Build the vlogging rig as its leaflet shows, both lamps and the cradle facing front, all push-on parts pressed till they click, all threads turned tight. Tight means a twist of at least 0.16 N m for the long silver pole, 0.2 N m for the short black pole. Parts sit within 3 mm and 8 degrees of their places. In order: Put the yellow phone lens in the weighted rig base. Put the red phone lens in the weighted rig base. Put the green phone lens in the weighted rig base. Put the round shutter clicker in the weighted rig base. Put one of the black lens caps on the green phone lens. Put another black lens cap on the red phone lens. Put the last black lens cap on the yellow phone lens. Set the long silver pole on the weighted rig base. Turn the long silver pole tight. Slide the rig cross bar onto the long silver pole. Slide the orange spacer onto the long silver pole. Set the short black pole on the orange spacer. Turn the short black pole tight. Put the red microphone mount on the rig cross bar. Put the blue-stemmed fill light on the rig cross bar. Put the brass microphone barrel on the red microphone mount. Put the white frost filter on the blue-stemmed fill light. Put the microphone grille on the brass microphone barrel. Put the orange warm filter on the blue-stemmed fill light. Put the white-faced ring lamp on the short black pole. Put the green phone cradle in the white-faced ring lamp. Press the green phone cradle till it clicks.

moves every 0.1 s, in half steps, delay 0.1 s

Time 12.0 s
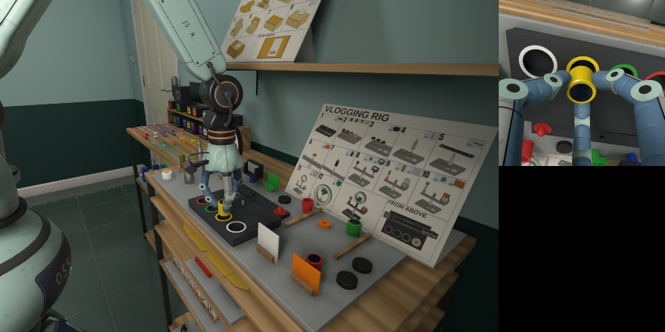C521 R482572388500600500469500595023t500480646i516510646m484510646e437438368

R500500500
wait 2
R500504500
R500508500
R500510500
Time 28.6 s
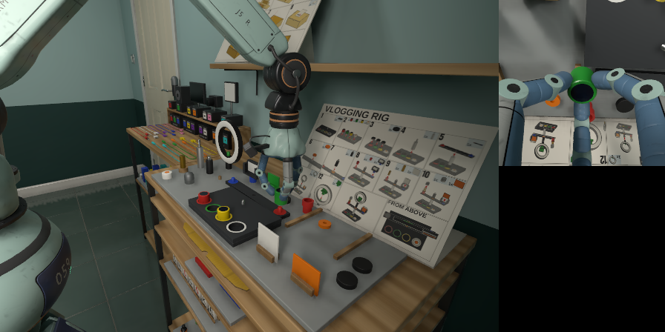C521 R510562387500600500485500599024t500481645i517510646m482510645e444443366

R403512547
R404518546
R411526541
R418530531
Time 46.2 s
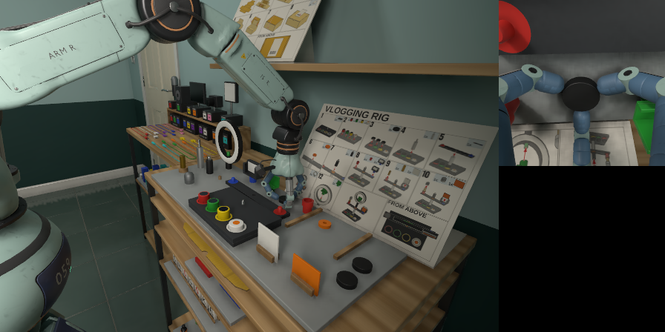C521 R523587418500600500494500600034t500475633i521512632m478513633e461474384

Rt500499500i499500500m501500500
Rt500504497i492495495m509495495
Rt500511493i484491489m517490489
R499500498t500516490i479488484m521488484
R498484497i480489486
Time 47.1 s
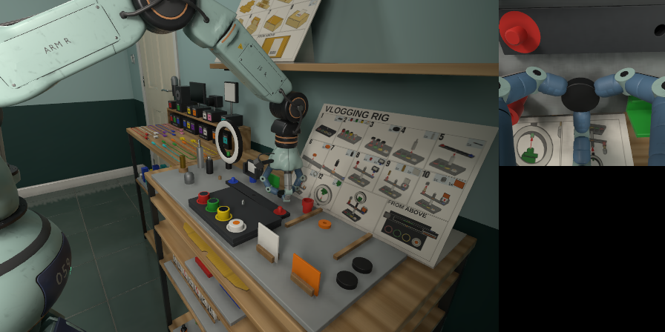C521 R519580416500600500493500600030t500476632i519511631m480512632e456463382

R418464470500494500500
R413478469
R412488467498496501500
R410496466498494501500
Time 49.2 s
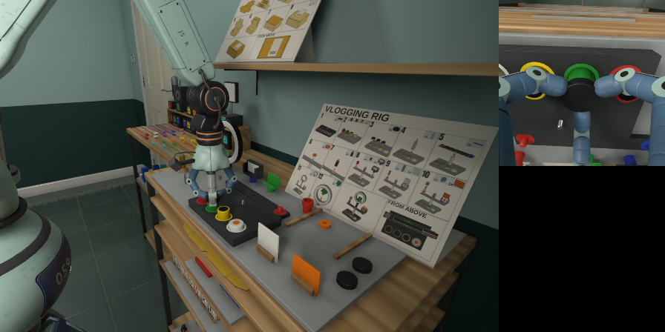C521 R474576398500600499485501599030t500476632i519511631m480512632e436439374

R500510500
R500510500
R500510500
hold
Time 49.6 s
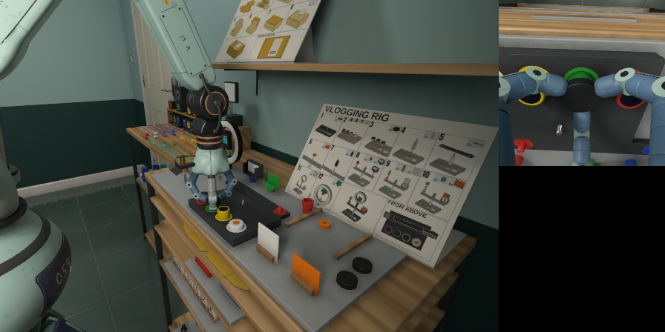C521 R475578398500600499485501599030t500476631i519511631m480512631e437440374

R500500500
hold
hold
hold
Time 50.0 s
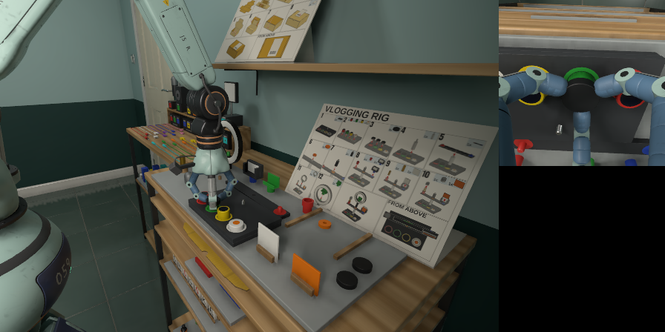C521 R475578398500600499485501599030t500476632i519511631m480512631e437440374

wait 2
R500506500
R500512500t500522485i473484476m527483475
R500518500t500526480i469482468m532481466
R500522500m532480466
R500526500i468482467m533481467
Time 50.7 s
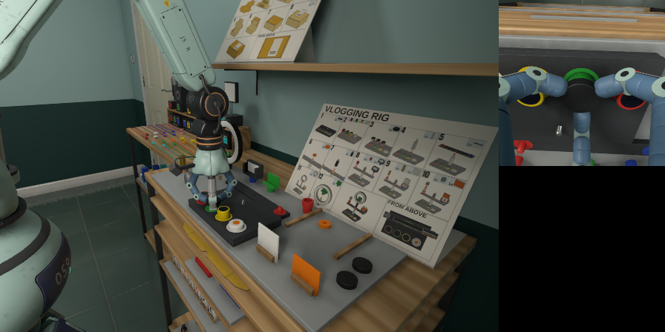C521 R475579398500600499485501599030t500477630i519511630m479511630e438441375

R500528500t500525482i469482469m532482469
R500520500t500524485i470483474m531482473
R500520500498500501500
hold
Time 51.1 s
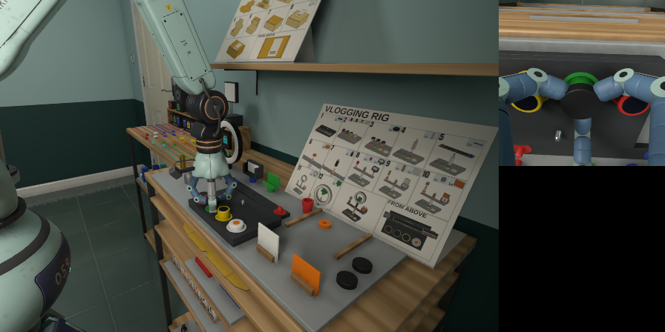C521 R474580398501600499485501599027t500478628i518510627m481512627e439442375

hold
R500512500t500519490i476486482m525484482
R500504500t500507497i490494496m511493496
Rt500499499i499499500m501499500
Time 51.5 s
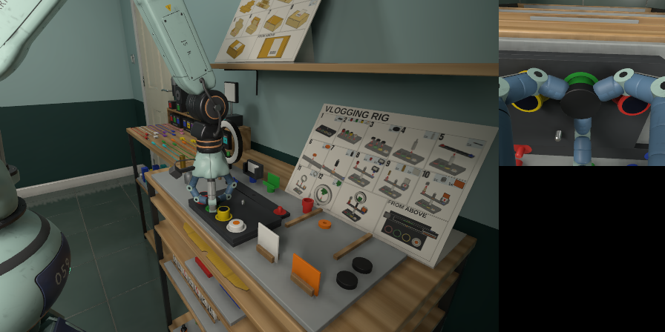C521 R474580398500600498485502599028t500478629i518510628m481512628e438441375

Rt500497499i501501500m500501500
Rt500496499i502502499m498502499
Rt500494503i507504502m495503502
Rt500493505i509505504m493503504
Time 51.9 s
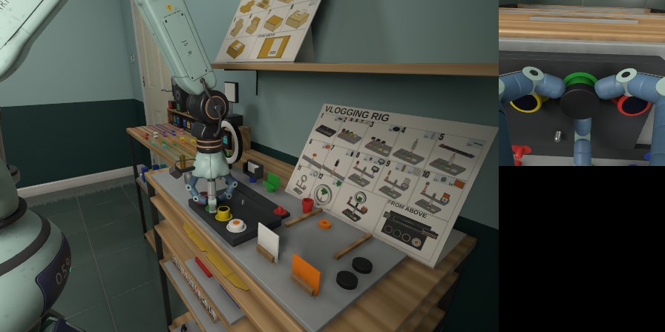C521 R474581398500600498485502599034t500473628i520512628m478514629e439442375

Rt500496504
R500496500i503502503m497501502
R500480500
R502458499500502500500
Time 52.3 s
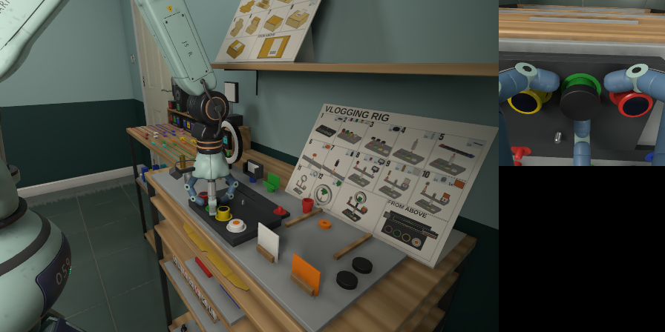C521 R474580398500600498485502599048t500468633i528516632m473516632e438441375

R511430489500508500500
R529412475500514500500t500499500i501500500
R559424455500522500500
R585450437501526502500
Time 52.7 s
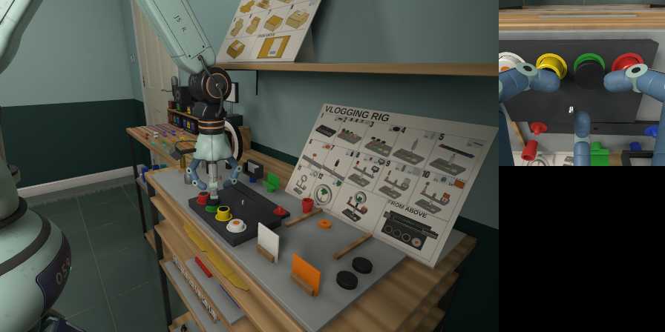C521 R479564394500600498493502600048t500468633i528516633m473516632e431434367

R601476427501526502500
R605494424500526500500t500500501i500501501m499500501
R604508422499526498500
R604518422499526498500
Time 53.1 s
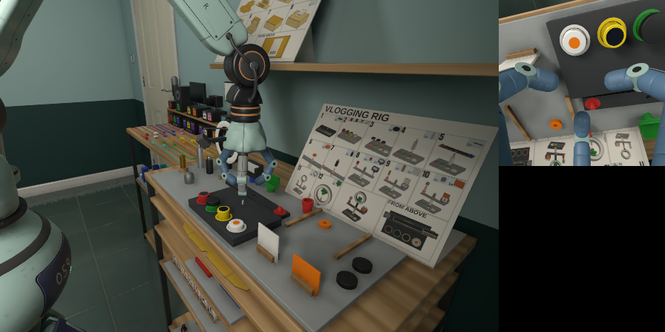C521 R501560378499600500513500599049t500467633i528516633m472516633e441439361

R604526422499524498500
R603534420499522498500
R597542423499522498500
R591548425500522497500
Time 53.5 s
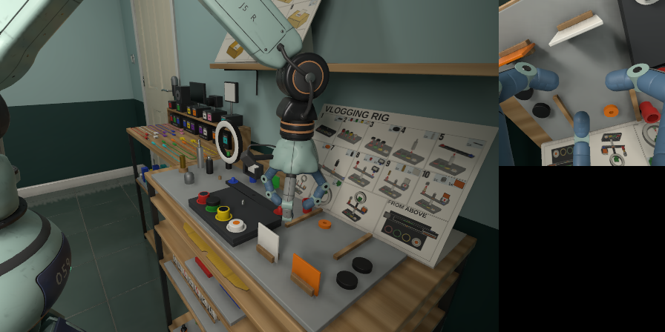C521 R523566361499600500531501595050t500467634i528517634m472516633e457453354

R580552430500520497500
R565554440499518498500
R541548455499512498500
R522540470
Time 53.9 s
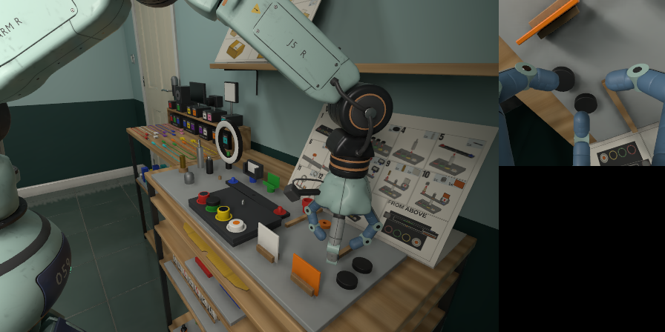C521 R539577346498600500544501590050t500467634i528517634m472516633e467468347

R509530483
R503522490
R499512496
R500504500
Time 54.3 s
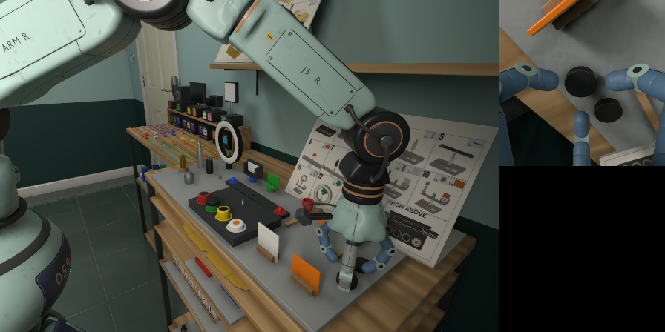C521 R541583343499600500545501589050t500467634i528517634m472516633e469472346

hold
hold
R500512500
R500524500t500505499i496497499m504498499
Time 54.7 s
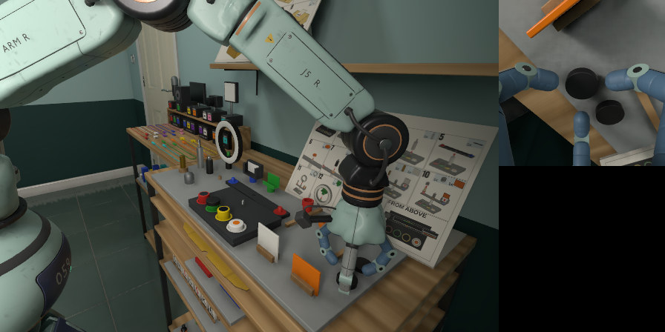C521 R541584343499600500545500589050t500467634i528517634m472516633e470472346

R500524500
R500518500m504498499
R500510500i495497500m505497500
Rt500506500
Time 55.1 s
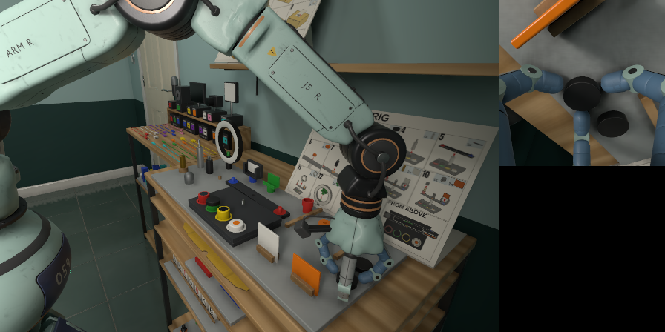C521 R541587343499600500545500589040t500472633i525514633m476514632e471474346

R500504500t500507500i495498500m504498500
R502504499500502500500t500505500i495498500m504498500
Rt500498500i495498500m501500500
Rt500501498i495497497m505497497
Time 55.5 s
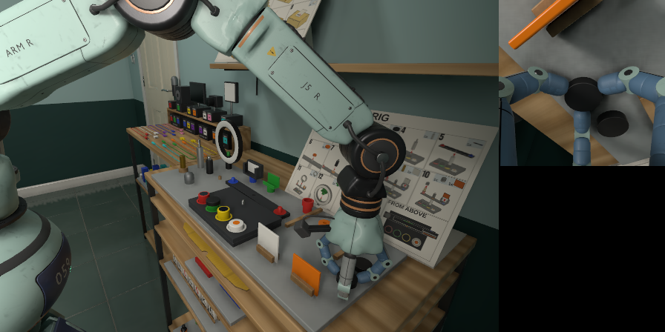C521 R541587343499600500546500589033t500477633i522512633m479513633e471475346

Rt500508495i487493492m513492492
Rt500515491i481489486m520488486
R500498500t500515491i480489486m520488485
R498482501
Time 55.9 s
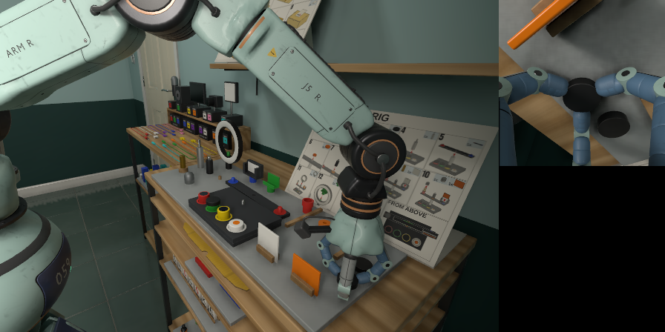C521 R541587343499600500546500589030t500477632i520511631m480511631e471475346

R494460505
R481438515500498500500
R465426527
R449428542500496500500
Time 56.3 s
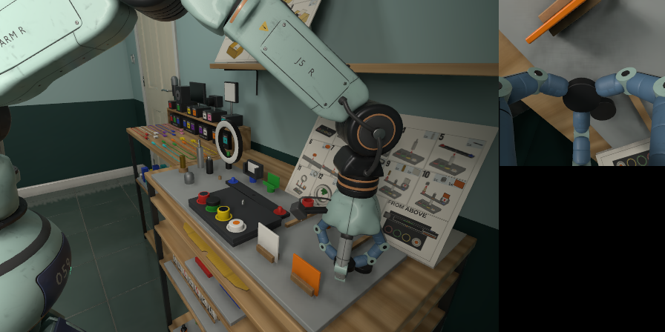C521 R537575346500600500545500589030t500477632i520511631m480511631e465464348

R433440554500494500500
R422456560500494503500
R421470561500492503500
R419480565501492502500
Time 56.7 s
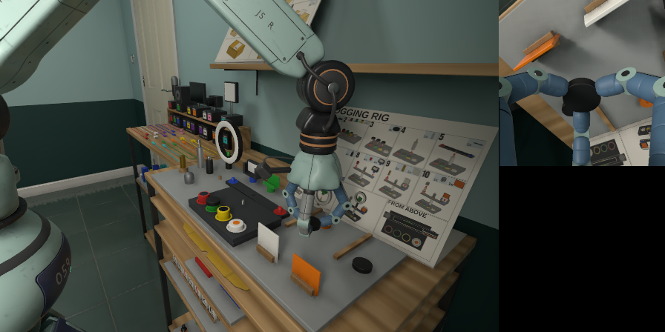C521 R521565358500600500540500592030t500477632i520511631m480511631e453449354

R417488566501494502500
R416492568500494503500
R416498568500492503500
R417502569501492502500
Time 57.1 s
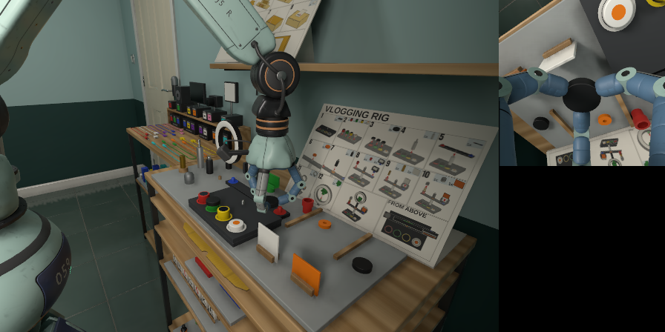C521 R503563373500600499535501594030t500477632i520511631m480511631e442440360

R419506568501492502500
R419508568501492502500
R419512568501492502500
R420516570500492500500
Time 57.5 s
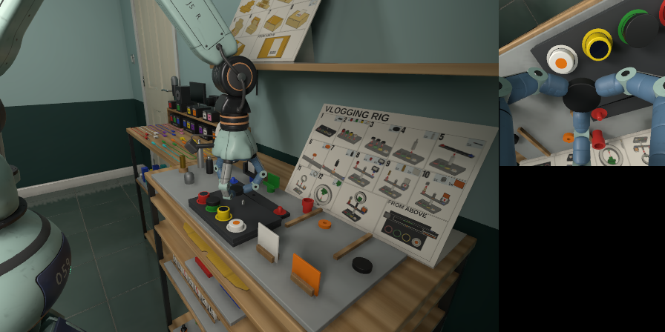C521 R485565388500600499530501596030t500477632i520511631m480511631e434435366

R423520570501492502500
R427524566501492502500
R438526561501492502500
R457526549501492502500i482488487m519487486
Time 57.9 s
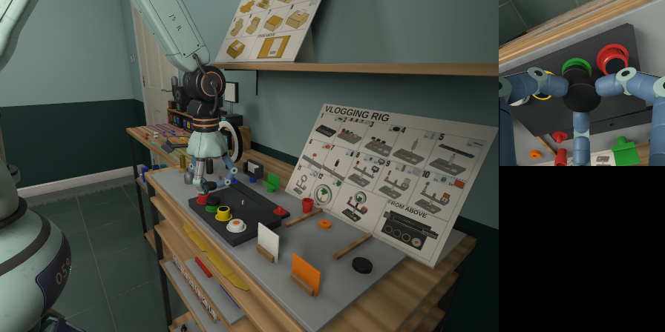C521 R470570402500600499524501597030t500477632i520511631m480511631e430435373

R475526537501494502500
R495520519
R505514509500498500500
R507508502
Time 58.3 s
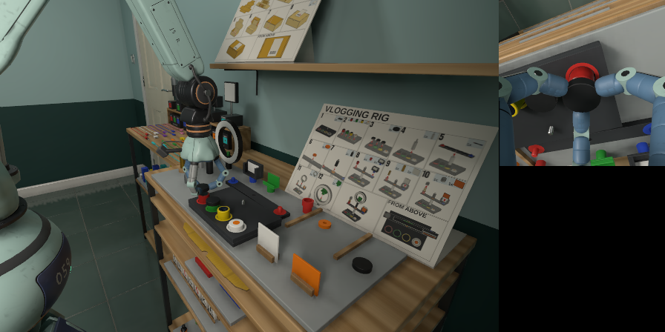C521 R467574408499600499521501598030t500477632i520511631m479511631e432438377

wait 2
R500500500
hold
R500504500
R500508500
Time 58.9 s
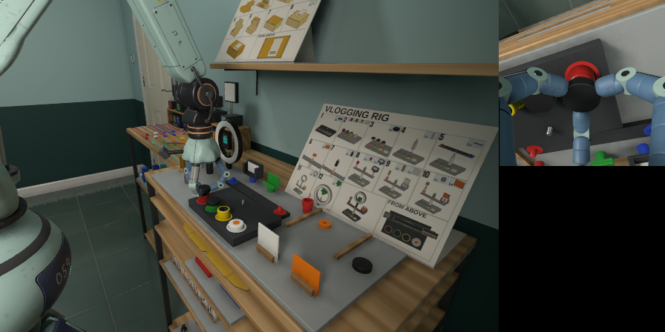C521 R467575408499600499520501598030t500477632i520511631m479511631e432439378

R500510500497500500500
R500510500
R500510500500500500500
R500510500
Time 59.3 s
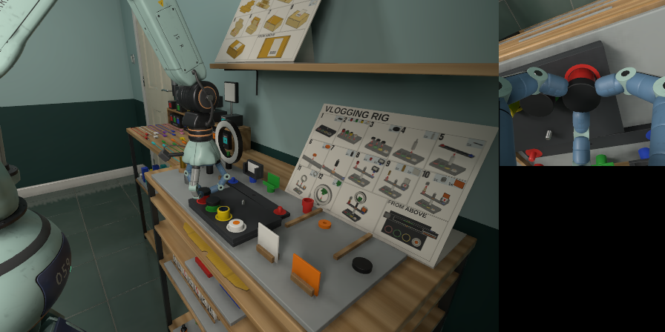C521 R467577408499600498520502598030t500477632i520511631m479511631e434440379

R500510500
R500510500
R500508500
R500500500
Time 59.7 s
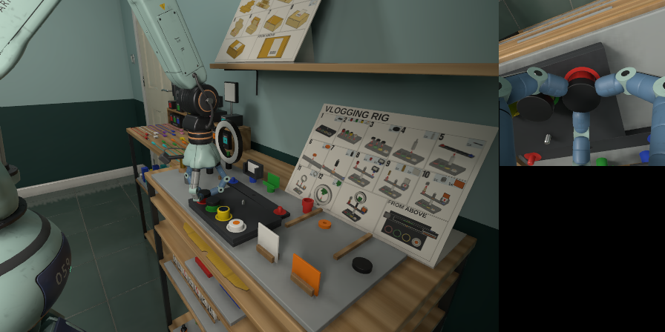C521 R467578408500600498520502598030t500477631i520511631m479511631e434440379

hold
hold
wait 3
R500506500t500518488i479486483m522484481
R500512500t500526481i470481470m531480468
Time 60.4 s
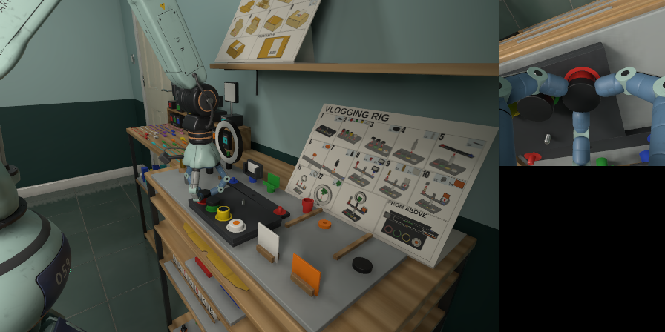C521 R467578408499600498520502598030t500477631i520511631m479511631e434440379

R500518500t500527479i469481468m532480466
R500522500
R500526500i468482467m533482466
R501530502
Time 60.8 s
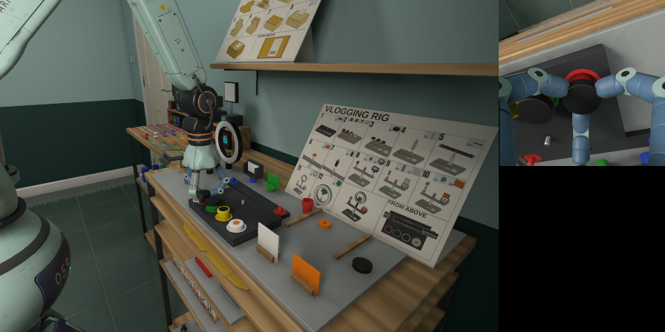C521 R467580408499600498520502598027t500479629i519510628m480510628e435442380

Rt500524484i469483473m532483472
hold
hold
R501512502t500513494i482490490m519490490
R500506500t500501500i498499501m502499501
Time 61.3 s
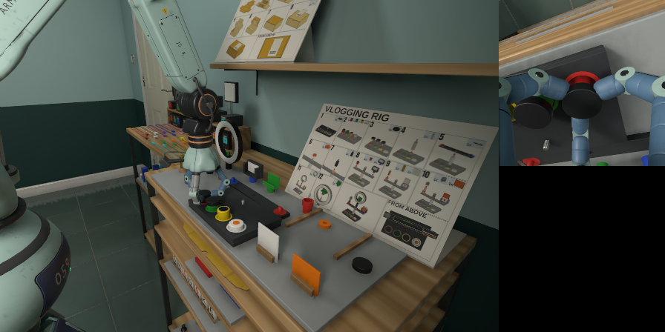C521 R467580408500600498520502598027t500479628i519510627m480510627e435442380

Rt500498499i500500501m500500501
R500508500t500497499i501501500m499501500
Rt500494501i504503500m497503500
Rt500492503i506505502m495505502
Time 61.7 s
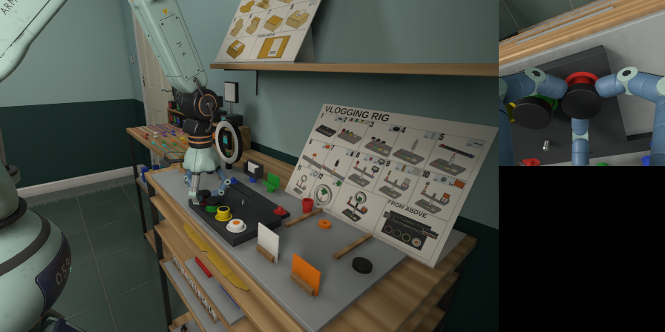C521 R467580408499600498520502598033t500475628i521511629m478511629e436442380

Rt500493504i507506504m494506503
Rt500497503i504503503m496503503
R500498500
R500482500
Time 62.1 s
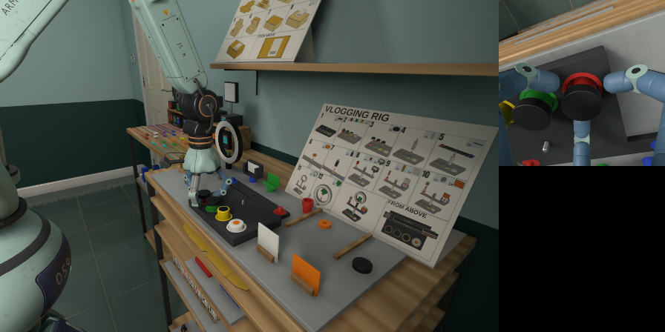C521 R467581408499600498520502598048t500468632i528516632m472516632e436442380

R503462498500498500500
R518448484500492500500
R537446466500484500500t500499501i500500501
R560460451500480500500
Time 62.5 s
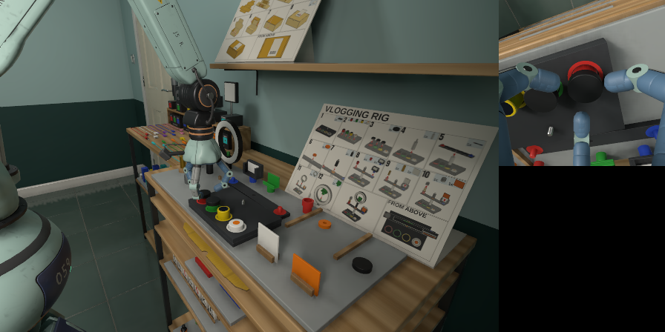C521 R470572405500600499516501599048t500469633i528516632m472516632e432437374

R576478438500480500500m500500501
R584492435500480500500
R585500437500482500500
R583504438499482498500
